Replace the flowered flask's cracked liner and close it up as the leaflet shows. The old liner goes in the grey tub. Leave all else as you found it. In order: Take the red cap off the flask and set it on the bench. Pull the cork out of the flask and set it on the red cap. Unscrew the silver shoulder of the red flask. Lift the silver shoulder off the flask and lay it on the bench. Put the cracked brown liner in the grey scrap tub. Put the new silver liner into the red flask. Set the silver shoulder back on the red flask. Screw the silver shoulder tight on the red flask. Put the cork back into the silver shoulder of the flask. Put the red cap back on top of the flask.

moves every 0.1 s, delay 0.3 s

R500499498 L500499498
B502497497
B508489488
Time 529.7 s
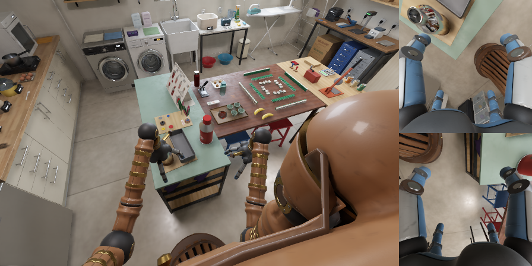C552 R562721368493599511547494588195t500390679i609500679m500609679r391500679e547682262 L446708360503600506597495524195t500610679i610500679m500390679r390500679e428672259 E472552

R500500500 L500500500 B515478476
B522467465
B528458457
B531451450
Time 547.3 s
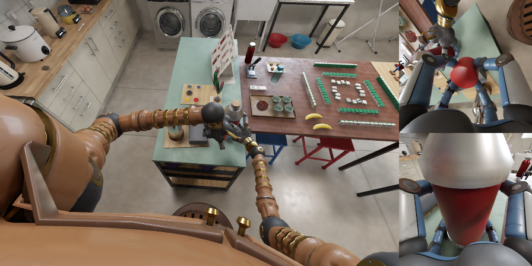C560 R549728406457515589568570521145t500416679i578504679m505581679r419496679e566678247 L524687355521594527513524404057t500541678i540500677m500465675r464500676e408642338 E516559

Rt502516501 L500554498e497512485
Rt502516500 L500554499e499510487
Rt502516500 L500553499500501499500e501510488
Rt502516501 L500549499e503509489
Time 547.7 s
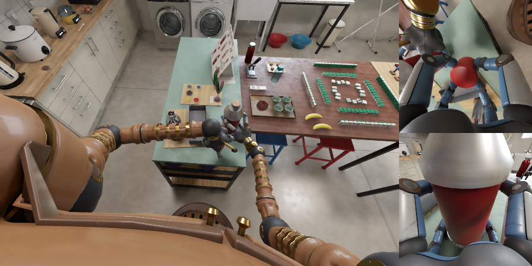C560 R549728406457515589568570521145t500415679i578504679m505581679r419496679e566678247 L524711355521594526511524404057t500541678i540500677m500465675r464500676e405649329 E516559

Rt502516501 L500543499e505509491
Rt502516501 L500533499e505507494
Rt502516501 L500524499
Rt502516501 L500514499
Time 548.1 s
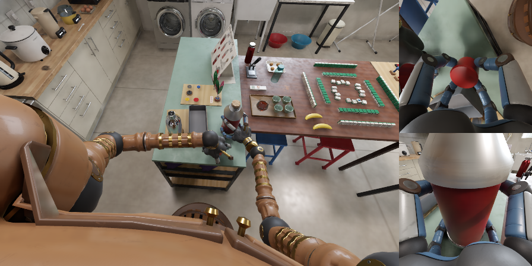C560 R549728406457515589569570521145t500416679i578504679m505581679r419496679e566678247 L524734355522594526510524403057t500541678i540501677m500465675r464500676e406654324 E516559

Rt502516501 L500507499
Rt502516500 L499504499
Rt502516500
Rt502516501
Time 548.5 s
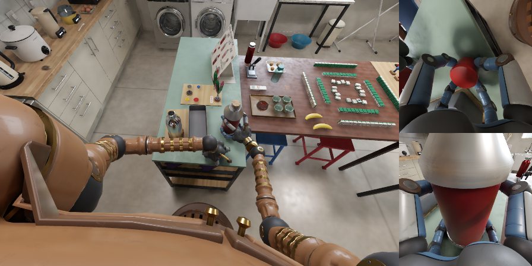C560 R549728406457515589568570521145t500415679i578504679m505581679r419496679e566678247 L524743355523594526510524403057t500541678i541501677m500465675r464500676e407656322 E516559

Rt502516501
Rt502516501 L500499499500500500500i473503489m500519492r519504492
Rt502516501
Rt502516501
Rt502516501
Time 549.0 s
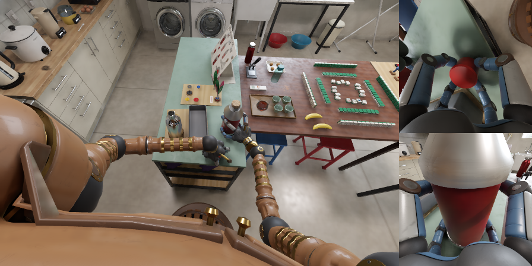C560 R549728406457515589568570521145t500416679i578504679m505581679r419496679e566678247 L524743355523594525510523403057t500541677i541500677m501464675r465500675e408656322 E516559

Rt502516500
Rt502516500 L500499499
Rt502516501
Rt502516501
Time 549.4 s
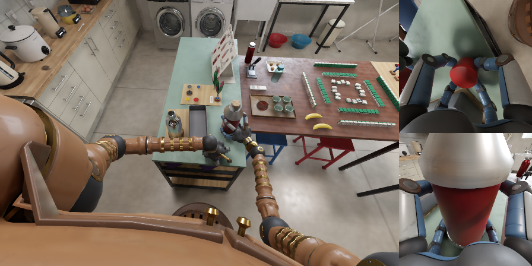C560 R549728406457515589568570521145t500415679i578504679m505581679r419496679e566678247 L524743355522594525510523403057t500541677i541500677m500465675r464500676e408656322 E516559

Rt502516501 Lt500481492m501518492r521504491
Rt502516501 L500500499t500488495i483502493m501512495r514503494
Rt502516501 L500502499t500497499i496501499m500503499r503501499
Rt502516501 L500503500t500501500i501500500m500499500r499500500
Rt502516500 Lt500501500i501500500m500499500r499500500
Rt502516500 L499502499501501500500t500502500i501500500m500499500r498500500
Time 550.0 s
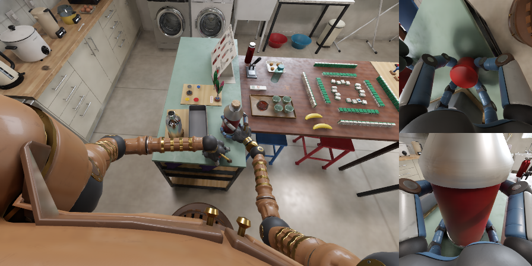C560 R549728406457515589568570521145t500415679i578504679m505581679r419496679e566678247 L524743355522594525510523403057t500541678i541500677m500465675r464500676e408656321 E516559

Rt502516501 L499501499t500503500i501501499m500499499r498500500
Rt502516501 L499497500t500509501i506501500m500491501r490500501
Rt502516501 L500487499t500513502i509500501m500486502r487500502
Rt502516501 L500475499r489500502
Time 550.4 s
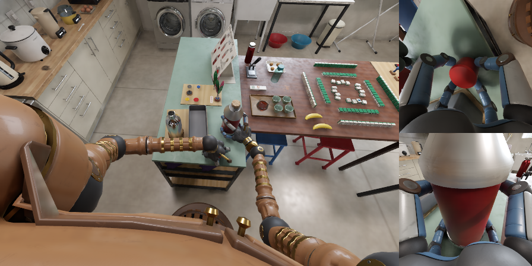C560 R549728406457515589568570521145t500416679i578504679m505581679r419496679e566678247 L524743355523594525510523403061t500542677i544500678m500462676r462500676e408656321 E516559

Rt502516501 L500467500500503501500t500503501
Rt502516501 L500462500499506503500t500496500i496500500m500502501r503500501e499485520
Rt502516500 L501456500499510504500t500489500m500503501r503500501e500479527
Rt502516500 L501451502499513504500t500495500m500503501r504500501e501475530
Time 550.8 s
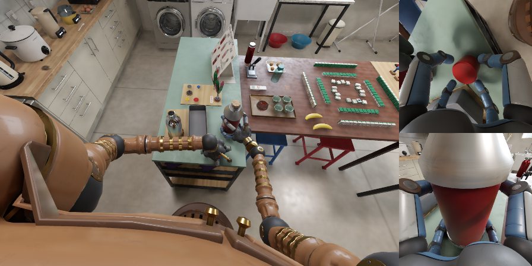C560 R549728406457515589568570521145t500415679i578504679m505581679r419496679e566678247 L524739355523594525510524403082t500553679i550500678m500452677r452500677e406655322 E516559

Rt502516501 L502449503498514504500t500495500i496500500m500504500r504500500e504472532
Rt502516501 L503448504498514505500t500499500i500500501m500501500r501500500e507470533
Rt502516501 L504448506498515505500t500493498i492500498m500509497r509500497e510468534
Rt502516501 L505449508498515505500t500499500i498500500m500503500r502500500e512466534
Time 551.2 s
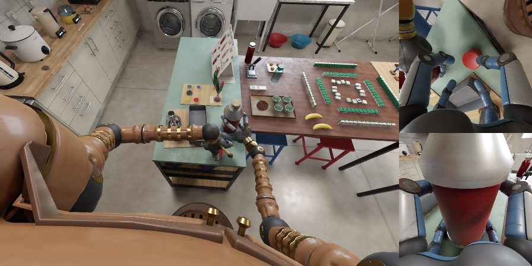C560 R549728406457515589568570521145t500416679i578504679m505581679r419496679e566678247 L524719355522595522495523403076t500547679i548500678m500451679r452500679e405647332 E516559

Rt502516501 L506450510498516506500t500495499i493500498m500507498r508500498
Rt502516501 L507451513498517506500t500502501i501500501m500499501r497500501
Rt502516500 L509454517498517505500i502500501r497500501
Rt502516500 L512458522498517505500e521461528
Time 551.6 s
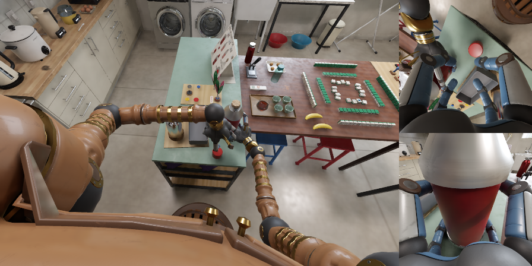C560 R549728406457515589568570521145t500415679i578504679m505581679r419496679e566678246 L525697358519597515472520406066t500542678i543500678m500457677r458500678e408633346 E516559

Rt502516501 L514464527498517506500e525462526
Rt502516501 L517471532499516505500e528465522
Rt502516501 L519481538499515505500e530471518
Rt502516501 L521489543499515505500e534475515
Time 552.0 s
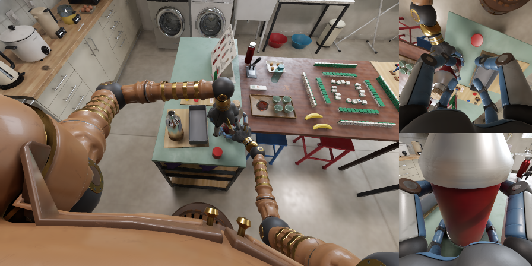C560 R549728405457515589568570521145t500416679i578504679m505581679r419496679e566678246 L529677365514599508448514416068t500544679i544500679m500457678r456500679e416617359 E516559

Rt502516501 L522495545499514504500e537479512
Rt502516501 L522498545499513503500e537482509
Rt502516500 L521500543500512503500e539486506
Rt502516500 L519499538501510503500e537487504
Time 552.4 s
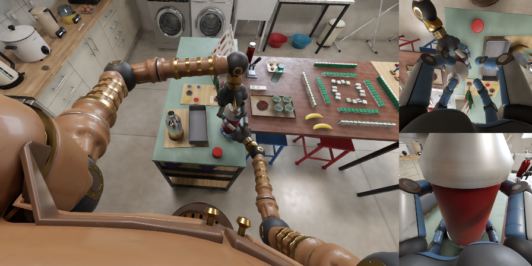C560 R549728405457515589568570521145t500415679i578504679m505581679r419496679e566678246 L535669379508600504430508429068t500544679i544500679m500456678r456500679e429603367 E516559

Rt502516501 L514499528501508502500e530491502
Rt502516501 L508499518501505501500e520494501
Rt502516501 L502500507
Rt502516501 L499501501
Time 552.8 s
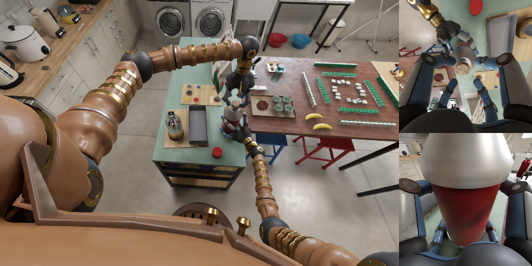C560 R548728405457515589568570521145t500416679i578504679m505581679r419496679e565678246 L546668400501600499416501445068t500544679i544500679m500456678r456500679e445596370 E516559

Rt502516501 L499500499501500500500
Rt502516501
Rt502516500
Rt502516500 L500503499t500498500i498500500m500502500r502500500
